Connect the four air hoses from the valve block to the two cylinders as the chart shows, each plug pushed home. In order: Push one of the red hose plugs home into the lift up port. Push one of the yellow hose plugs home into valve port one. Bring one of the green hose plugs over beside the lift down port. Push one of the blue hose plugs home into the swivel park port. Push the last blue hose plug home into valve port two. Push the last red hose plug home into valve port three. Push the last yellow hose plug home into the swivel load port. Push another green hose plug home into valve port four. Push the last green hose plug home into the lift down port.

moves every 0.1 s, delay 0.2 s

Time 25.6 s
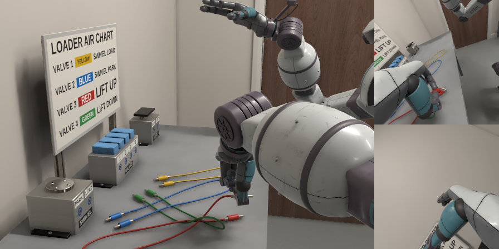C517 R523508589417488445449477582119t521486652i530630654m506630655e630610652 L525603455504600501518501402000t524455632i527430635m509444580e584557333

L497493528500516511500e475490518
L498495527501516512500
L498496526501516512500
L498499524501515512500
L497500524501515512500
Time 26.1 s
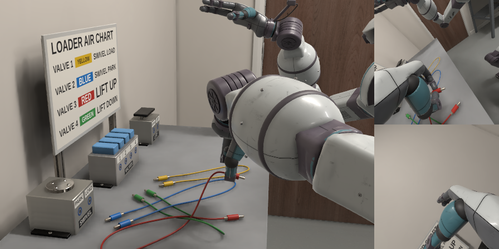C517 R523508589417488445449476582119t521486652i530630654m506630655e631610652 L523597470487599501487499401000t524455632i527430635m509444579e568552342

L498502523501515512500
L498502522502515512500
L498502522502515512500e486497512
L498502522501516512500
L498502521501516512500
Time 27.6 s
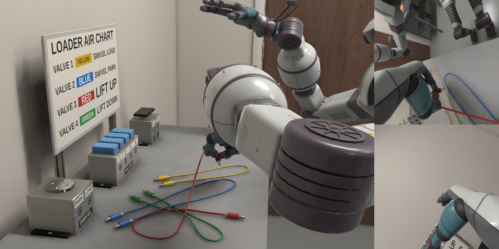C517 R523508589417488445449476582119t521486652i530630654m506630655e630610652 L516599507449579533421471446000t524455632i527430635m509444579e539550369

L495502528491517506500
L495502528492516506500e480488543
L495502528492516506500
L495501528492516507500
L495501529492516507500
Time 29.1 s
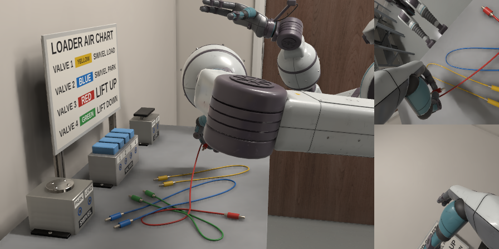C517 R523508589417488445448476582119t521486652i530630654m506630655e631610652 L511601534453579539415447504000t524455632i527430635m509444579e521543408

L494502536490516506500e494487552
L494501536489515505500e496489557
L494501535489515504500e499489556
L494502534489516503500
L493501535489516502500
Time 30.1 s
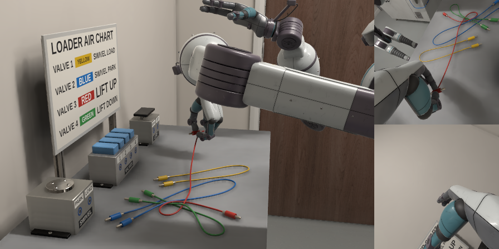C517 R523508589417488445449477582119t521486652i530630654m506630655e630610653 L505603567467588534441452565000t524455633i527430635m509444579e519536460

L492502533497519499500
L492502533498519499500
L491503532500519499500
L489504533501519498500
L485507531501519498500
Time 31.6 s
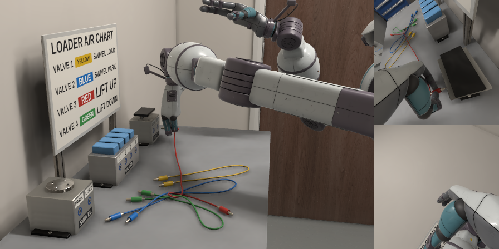C517 R523508589417488445449477582119t521486652i530630654m506630655e630610653 L482612602501591542498458591000t524455633i527430635m509444579e534549505

L499500500500500501500
hold
hold
hold
hold
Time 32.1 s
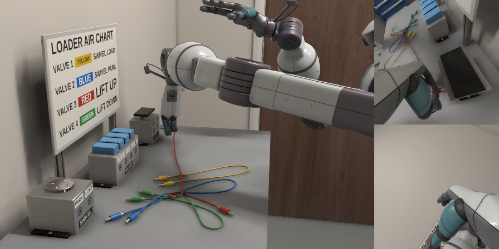C517 R523508589417488445448476582119t521486652i530630654m506630655e630610653 L482611602500591542499458591000t524455633i527430635m509444579e534549505

L498499501
L497499502
L497498503500501500500
L497498502
L497498502500501501500
L497498502500501501500
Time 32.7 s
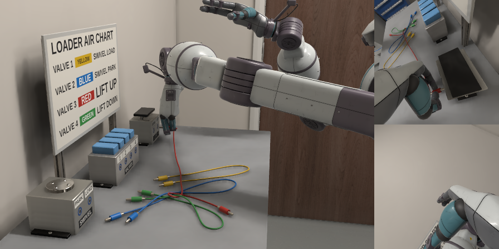C517 R523508589417488445448476582119t521486652i530630654m506630655e630610653 L481611602500591542499458591000t524455633i527430635m509444579e535549506

L497499502
L497500501
L497500501
L496500501
L496500501
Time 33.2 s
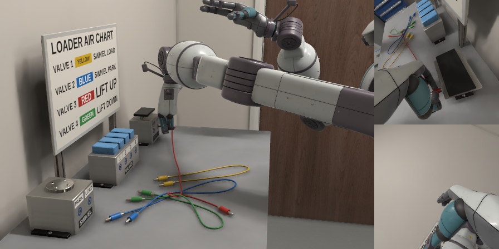C517 R523508589417488445448476582119t521486652i530630654m506630655e630610653 L479610603500591542500458591000t524455633i527430635m509444579e536549508

L496500501
L495500501
L495500501
hold
hold
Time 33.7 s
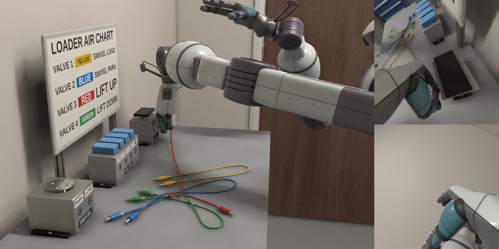C517 R524508589417488445448476582119t521486652i530630654m506630655e630610653 L478610603500591542500458591000t523454632i527430636m509444579e538550510

L498500500
hold
Lt503484492i503516491
L499500500500501500500t501494497i501507497
L500500500t500501500i499500500
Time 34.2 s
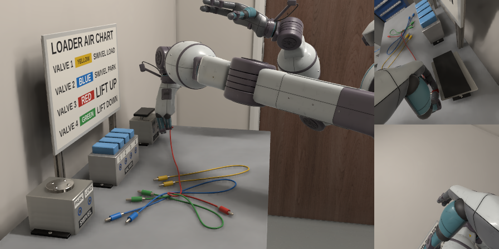C517 R524508589417488445448476582119t521486652i530630654m506630655e630610653 L477610604500591542500458591000t523454632i527430636m509444579e538550511

L501500500500502501500
L504500500500503501500t500501499i499500499
L509501500500504502500i500500499
L513500499500505503500t501497499i501504498m500501514
L512500498500505503500t502490497i502511495m500502511
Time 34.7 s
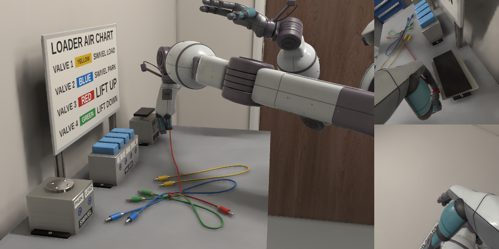C517 R523508589418488445448476582119t521486652i530630654m506630655e630610653 L478610603500591542504458591000t524456633i527428636m509444579e537549509

L508500499500504502500t503483492i504518490m500501506
Lt502483491i503516490m500500496
Lt502483491i503515491m500500496
L500500500t502484492i503514492m500500496
L498499500t501488494i502511494m500500496
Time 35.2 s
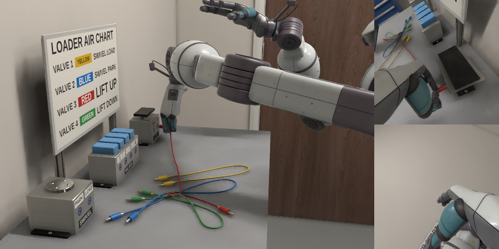C517 R523508589417488445448476582119t521486652i530630654m506630655e630610653 L482610603499591542511458590000t525452632i528433634m509446586e533547503

L496499500t500492496i501509496
L493498499t501491496m500500496
L490498499t501489494i501511494m500499497
L488499499t503487493i503513493
L486500499t503485492i503516491m500498498
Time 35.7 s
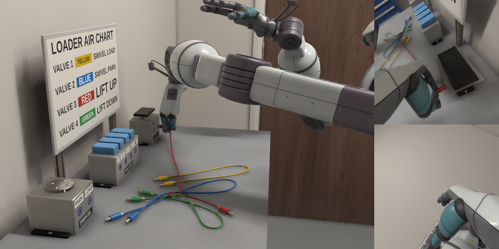C517 R524508589417488445449476582119t521486652i530630654m506630655e630610653 L482610603500591542511458590000t523451633i527432635m509446581e534547504

L484500498t503483490i502518489m500499499
L483500499t503481489i503520487
L486501500t504481488i504520487
Li504521487
Lt505481488
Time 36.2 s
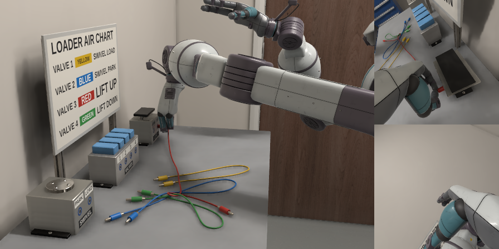C517 R524508589418488445449476582119t521486652i530630654m506630655e630610653 L480609603500591542511458590000t523450633i527432636m509444578e534547505

hold
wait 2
L491501499t504483489i504520488m500500501
L495502498t503493494i502510493m500501506
L497502497t502506498i500496497m500502510
L498501498t502511500i499490499m500500508
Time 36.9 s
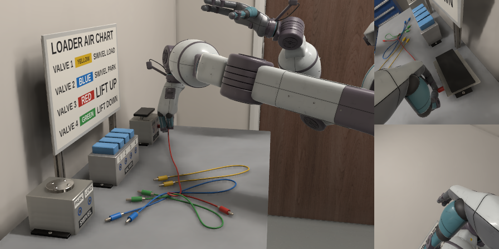C517 R524508589418487445449476582119t521486652i530630654m506630655e630610653 L480609603499591542511458590000t523450634i527432636m509444579e534547505

Lt502511500i499488500m500500504
L499498499t501504502i500496502m500500503
L501490495t500502501i500499501m500501505
L505480491
L514470489
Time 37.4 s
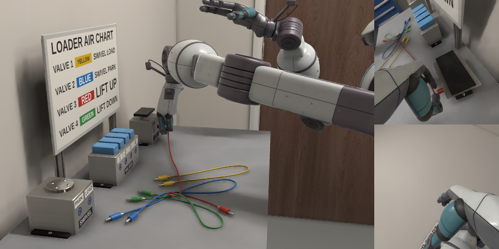C517 R523508589418488445448476582119t521486652i530630654m506630655e630610653 L479609602499591542511458590007t525461633i527422635m509445588e533547503

L523468487
L525471477499497501500
L521478464497494504500
L513487457497491508500
L506495456498489510500
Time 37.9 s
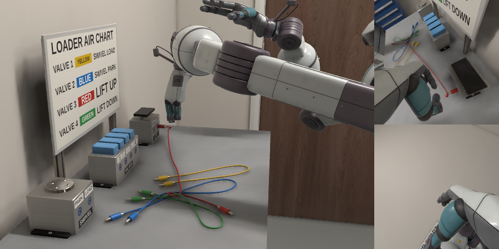C517 R524508589418488445448476582119t521486652i530630654m506630655e630610653 L487596595497591542510459590006t524461634i527423636m509446593e529537492

L502500459499487512500
L500502461500487513500
L499503458501487511500
L498503452501487508500
L496502447500487504500
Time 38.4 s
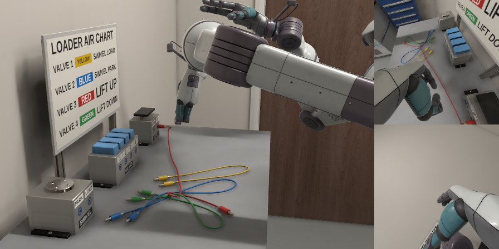C517 R523508589418488445448476582119t521486652i530630654m506630655e630610653 L490592574471588538500461592006t524461634i527423636m509446593e524528471

L495502446499488500500
L494505447496491495500
L494508451493493491500e499495473
L493509459490495487500e503488487
L494507467488496485500e502493499
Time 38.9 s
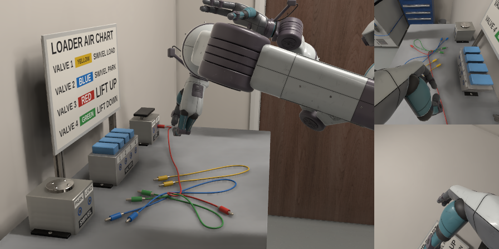C517 R523508589418488445448476582119t521486652i530630654m506630655e630610653 L488594547458586530483460590006t524461634i527423636m509446593e521526449

L495511472487496484500e499504506
L494512473487496485500e500501510
L494516472487496487500e501498512
L494515472488496489500e500502506
L496513475492496493500e498505501
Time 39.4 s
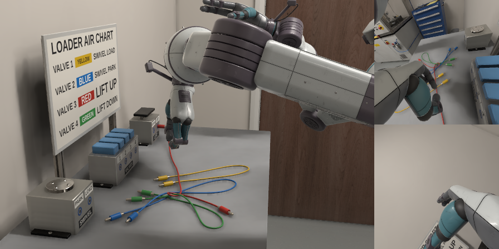C517 R523508589417488445448477582119t521486652i530630654m506630655e630610652 L486600528479597509469484594006t524461634i527423636m509446593e521524446

L497511480495496496500e497508496
L499506489e498504498
hold
hold
hold
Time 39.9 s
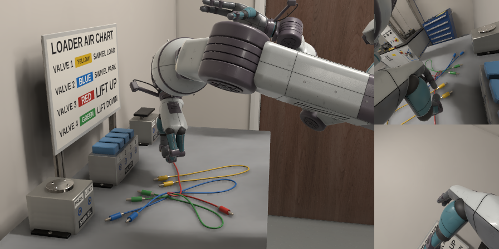C517 R523508589417488445448476582119t521486652i530630654m506630655e630610652 L485606516491600496462500592006t524461634i527423636m509446593e521526446

hold
hold
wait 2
L500500499
hold
hold
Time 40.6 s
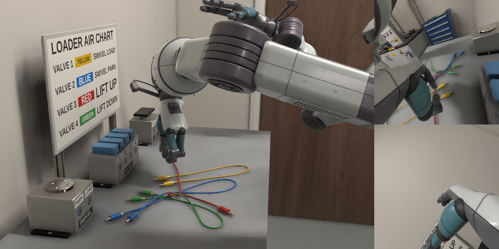C517 R523508589418488445448476582119t521486652i530630654m506630655e631610652 L485606516491600496462500593006t524461634i527423636m509446593e521526446

hold
hold
L495508499499499500500
L490516497499498500500
L490522497499498499500
L493521498
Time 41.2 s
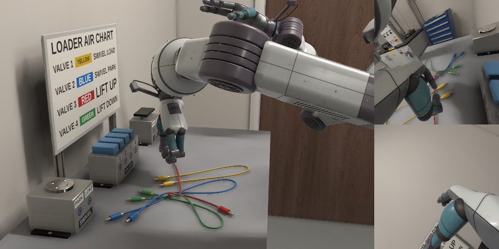C517 R524508589418488445448476582119t521486652i530630654m506630655e631610652 L484606516491599496462501592006t524461634i527423636m509446593e521526446

L497519500500499500500
L499515501
L500510502
L499507503
L498503505
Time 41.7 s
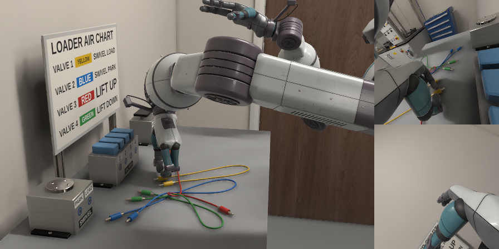C517 R523508589417488445448476582119t521486652i530630654m506630655e631610652 L481617515492600494459502591006t524461634i527423636m509446593e519533448

L497503506
L498505504
L500507501
L500505499
L500503499
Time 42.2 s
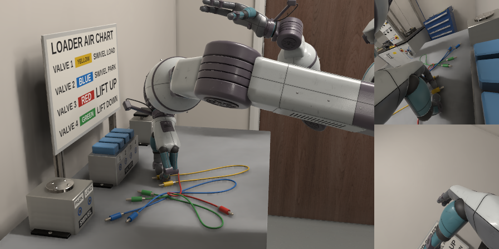C517 R523508589417488445448476582119t521486652i530630654m506630655e631610652 L480619517492600494459502591006t524461634i527423636m509446593e518535451

hold
hold
Lt500496500i500504500
Lt500495500i500505500
Lt500495500i500505500
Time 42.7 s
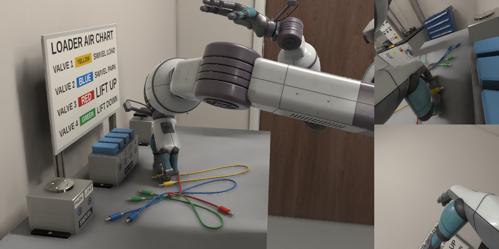C517 R523508589417488445448476582119t521486652i530630654m506630655e631610652 L480620517492600495459501591006t524461633i527423636m509446593e518536451

Lt500497500i501505500
Lt500501500i500501500
Lt500499498i500503498m500500498
Lt501496497i501505497m500501496
Lt501495497
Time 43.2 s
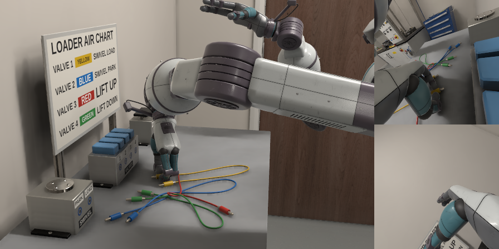C517 R524508589418488445448476582119t521486652i530630654m506630655e631610652 L480620517492599494459502591000t524457633i527428635m509446593e518536451

L500499500t501494498i501506498m500500496
L500495500m500500496
L500490500m500500496
L500486500t500494498m500500496
L500483500i501506497m500500496
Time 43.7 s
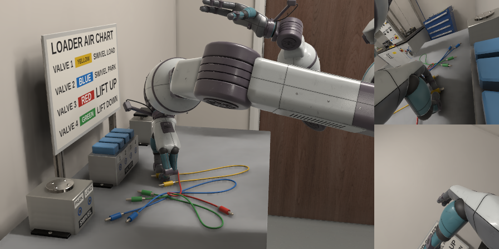C517 R523508589417488445448476582119t521486652i530630654m506630655e631610652 L480619517492600495459502591000t525456632i527429635m509446586e518535450

L500482500m500500496
L500482500e504485502
L500484500t501494498m500499497e505483503
L500488501e505485503
L500495500e502494502
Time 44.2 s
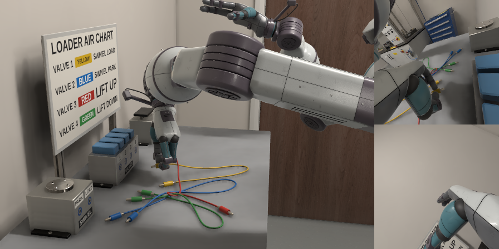C517 R523508589418488445448476582119t521486652i530630654m506630655e631610652 L480611517492600495459502591000t524456632i527429635m509447581e520530450

Lm500498499
hold
hold
L501498494504503503500t501492497i502508496m500500501
L501496489508507506500t502486494i503514493
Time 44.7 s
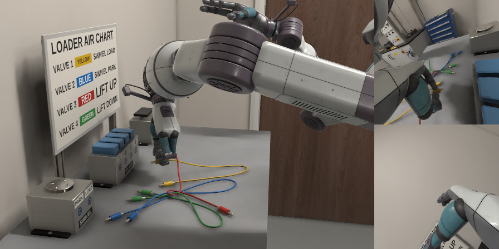C517 R523508589417488445448476582119t521486652i530630654m506630655e630610652 L480608517492600495459502591000t524455632i527429635m509444579e521527451

L502494485511509510500t503482490i504518489
L502495485512509511500t502482490i503519488
L501496484511510510500t502481490i503520488m500500499
L498497484510512508500
L494498485508515504500
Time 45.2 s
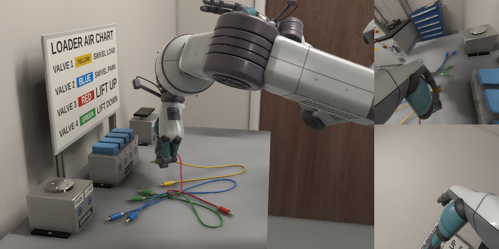C517 R524508589418488445448476582119t521486652i530630654m506630655e630610652 L480606512478597512473482595000t525455633i527429635m509444580e522522435

L489500486507516498500
L487503491508515493500
L486505496508514490500
L487506499508513490500e499514484
L486505500508511491500e499512488
